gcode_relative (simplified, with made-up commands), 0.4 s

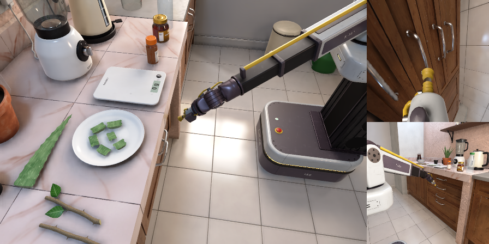R 788 387 650, 68 0 -73, -73 0 -68, 40. Camera 694 1049 1424, 8 -64 -77, -99 -14 2

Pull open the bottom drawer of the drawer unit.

G91 G1 X0.0 Y0.0 Z-28.7
